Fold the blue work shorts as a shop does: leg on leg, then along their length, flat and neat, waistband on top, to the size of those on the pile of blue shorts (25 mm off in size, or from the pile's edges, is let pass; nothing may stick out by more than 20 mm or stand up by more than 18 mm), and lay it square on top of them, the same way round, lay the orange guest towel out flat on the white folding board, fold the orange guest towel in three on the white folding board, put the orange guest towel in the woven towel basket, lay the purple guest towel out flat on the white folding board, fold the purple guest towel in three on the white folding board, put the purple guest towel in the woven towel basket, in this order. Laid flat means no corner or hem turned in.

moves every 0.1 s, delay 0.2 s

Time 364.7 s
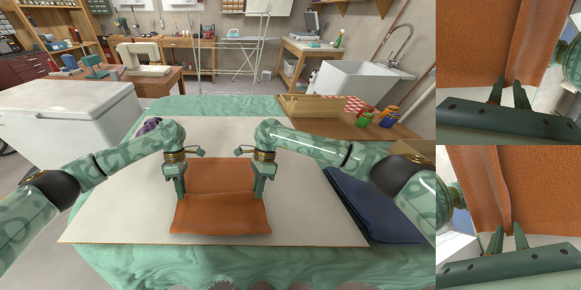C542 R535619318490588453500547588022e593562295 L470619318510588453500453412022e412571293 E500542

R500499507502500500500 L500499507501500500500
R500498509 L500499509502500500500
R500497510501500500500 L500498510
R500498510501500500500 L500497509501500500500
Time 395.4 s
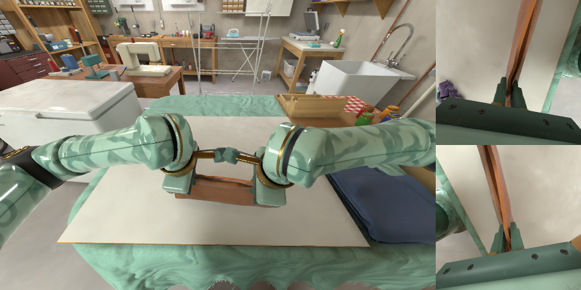C542 R525588306495594535513466593011e600542295 L484587312505594534487534407010e412558298 E500542

hold
hold
hold
hold
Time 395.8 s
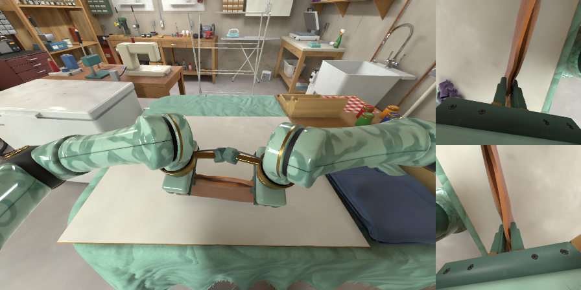C542 R525588306495594535513466593011e600542295 L484587312505594534487534407010e412558298 E500542

hold
hold
hold
hold
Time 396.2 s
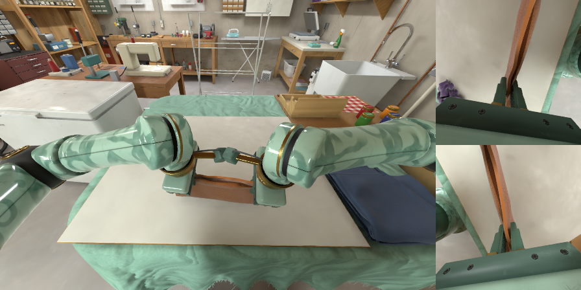C542 R525588306495594535513466593011e600542295 L484587312505594534487534407010e412558298 E500542

hold
hold
hold
hold
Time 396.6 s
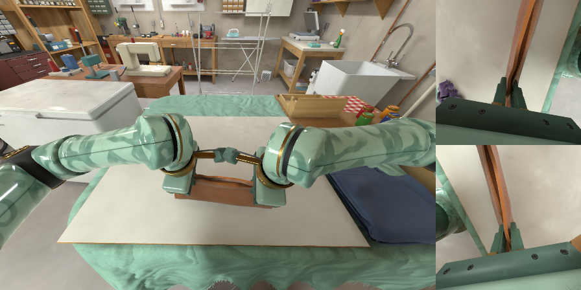C542 R525588306495594535513466593011e600542295 L484587312505594534487534407010e412558298 E500542

hold
hold
hold
hold
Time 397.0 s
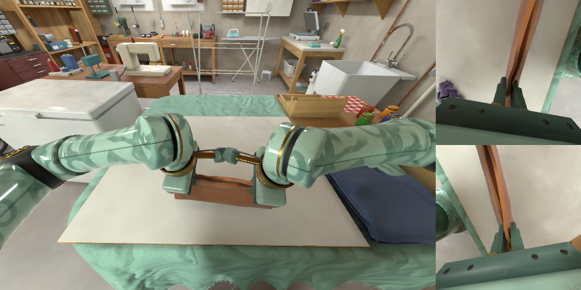C542 R525588306495594535513466593011e600542295 L484587312505594534487534407010e412558298 E500542

hold
hold
hold
hold
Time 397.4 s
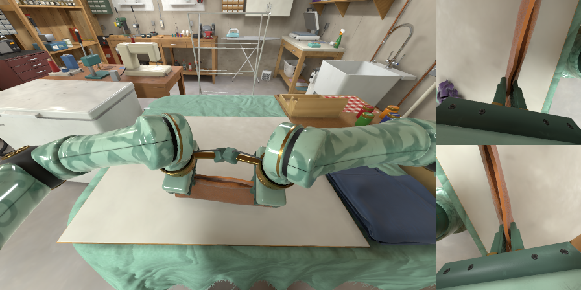C542 R525588306495594535513466593011e600542295 L484587312505594534487534407010e412558298 E500542

hold
hold
hold
hold
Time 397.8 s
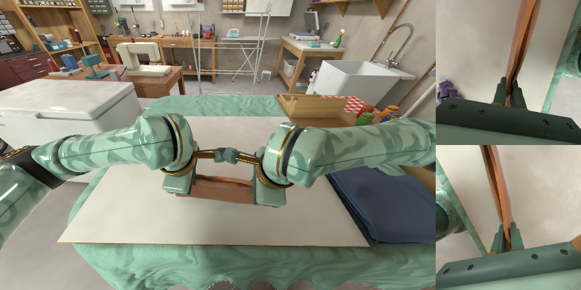C542 R525588306495594535513466593011e600542295 L484587312505594534487534407010e412558298 E500542

hold
hold
hold
hold
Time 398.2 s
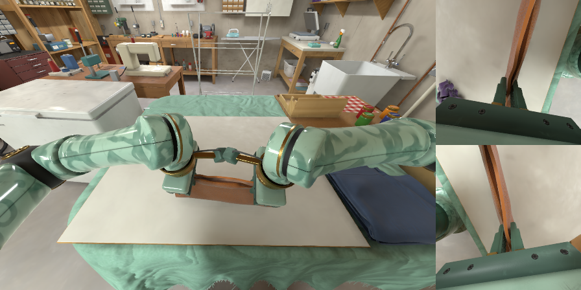C542 R525588306495594535513466593011e600542295 L484587312505594534487534407010e412558298 E500542

hold
hold
R502490502501506500500 L502490508501505500500
R504480505502511499500 L505481516502511500500
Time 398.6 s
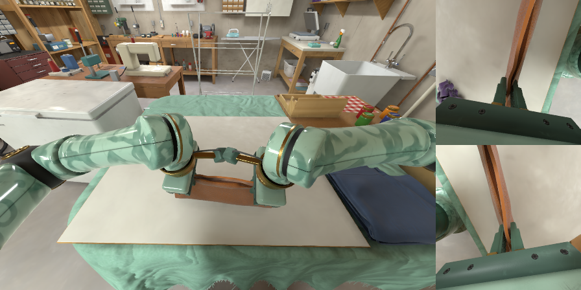C542 R525588306495594535513466593011e600542295 L484587312505594534487534407010e412558298 E500542

R504477506503512499500e494475502 L507477520503513500500
R505478506503513499500 L509477522503512499500
R505478506502513499500 L511478524503512499500
R505478505502513499500 L512479524503513499500
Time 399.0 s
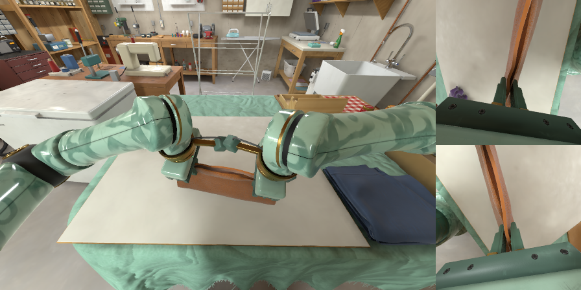C542 R526582308499593537522464591010e598534296 L485582317509594534478535409010e414557299 E500542

R505480505502513499500 L512481524503513499500
R505482506502512499500 L513482523503512499500e514499504
R505484506503512499500 L513484523503512499500
R505487506503512499500 L513486521503512499500
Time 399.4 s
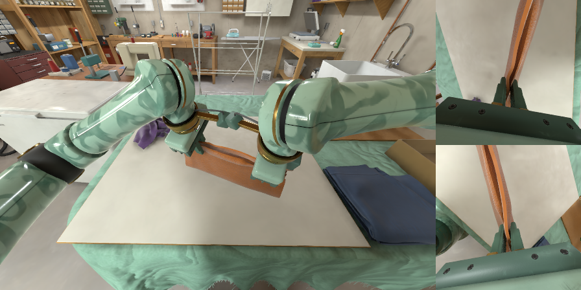C542 R528572310508591540540461583010e596522294 L491571329518592535460539417010e419558301 E500542

R504488506502512499500 L513488520503512499500
R504489505501512499500 L513490519502511499500
R504490505501511499500 L513490518502511499500
R504491505501511498500 L513490517502511499500
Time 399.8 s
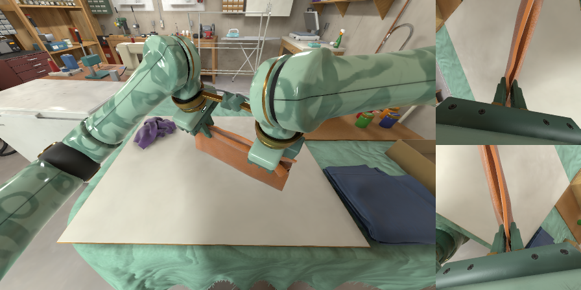C542 R530566314517590540553457573010e593513293 L497565338526591534446542427010e427558302 E500542

R504491505501511498500e492489498 L513490517502510499500e524503501
R503491506501511499500 L514491517502511499500e525502501
R503492506501511499500 L515492517502511499500e523499500
R504492505501511498500 L514492516502510499500
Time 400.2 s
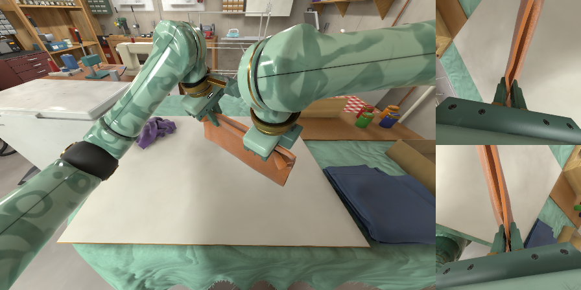C542 R532562316525589538564455562010e590507292 L503561346533590530436544437010e437559303 E500542

R503492505501511498500 L514492515503510499500
R503494505501511499500 L515493515503510498500
R503495506502511499500 L516495515502511498500
R503496506502511499500 L516496514502511499500
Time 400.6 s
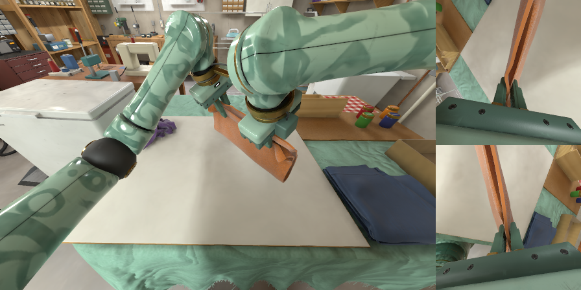C542 R533558319533588534572453551010e586502290 L509558354539589525427546449010e447557304 E500542

R503497505501511498500 L515496513502510499500
R502498505501510498500 L515497511502510499500
R501498503501506499500 L509498507502506499500
R500499500500502500500
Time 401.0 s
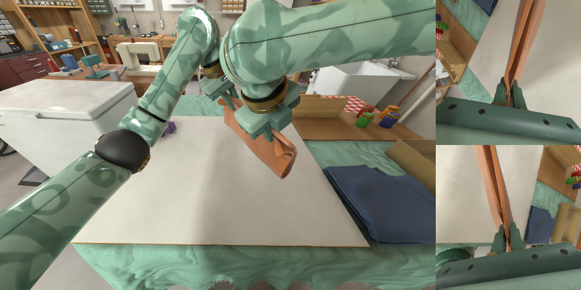C542 R535557322540586530579450537010e582499289 L517556360545587520421549462010e456551303 E500542

hold
hold
R500500499
hold
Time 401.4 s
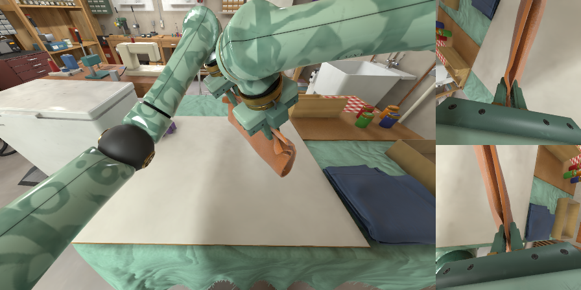C542 R535556323542586528580450533010e581498289 L519556362546587518420550467010e458549303 E500542

B501496499
B502490496
L502499500 B503483494
B504476492
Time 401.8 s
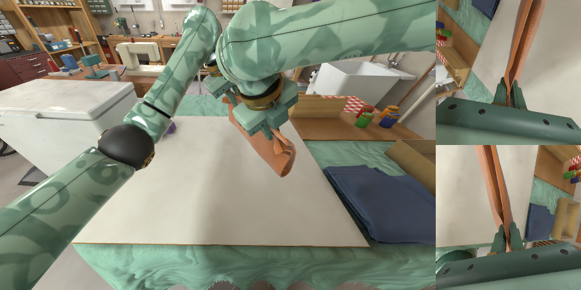C542 R535556323543586528580450533010e581498289 L519556362547587519420550467010e459549303 E500542

B505470489
B506464487
B507458485
B507454484
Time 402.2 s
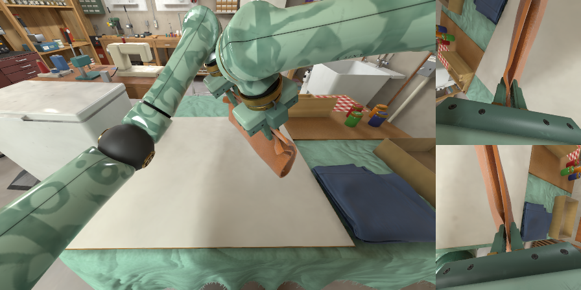C542 R535556323542586528580450533010e581498289 L519556362546587518420550467010e458549303 E500542

B508448481
B509443480
B510440479
B510437477
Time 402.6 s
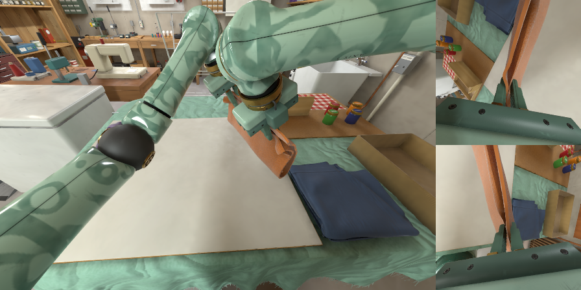C542 R535556323543586528580450533010e581498289 L519556362547587518420550467010e459549303 E500542

B510434476
B510432476
B510431475
B511429475
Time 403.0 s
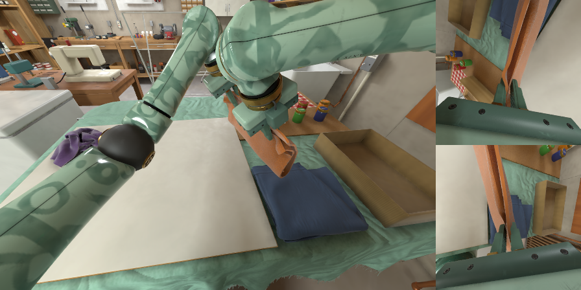C542 R535556323543586528580450533010e586498289 L519556362547587518420550467010e463549304 E500542

B511430475
B511431475
B511432476
B510434477
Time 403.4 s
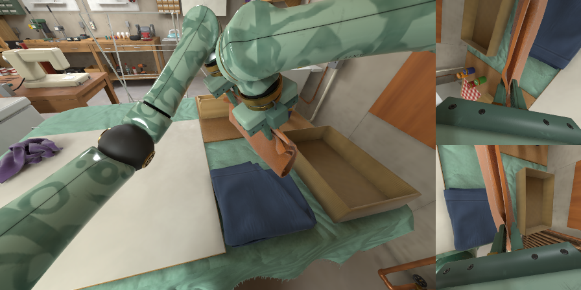C542 R535557323542586528580450533010e580498289 L519556362546587518420550467010e458549303 E500542

B510436477
B510439478
B509443480
B508447481
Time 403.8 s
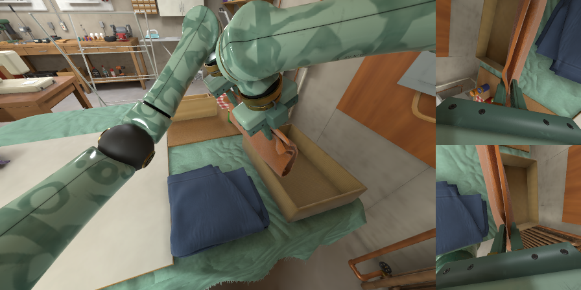C542 R535557323542586528580450533010e585498289 L519556362546587518420550467010e463549304 E500542

B507452483
B507458485
B506463486
B505468488
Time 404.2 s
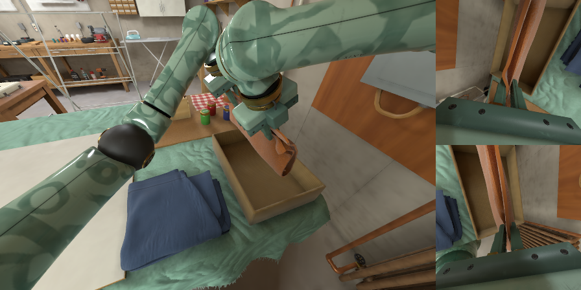C542 R535557323542586528580450533010e580498289 L519556362546587518420550467010e458549303 E500542

B504475491
B504482494
B502488496
B501494498
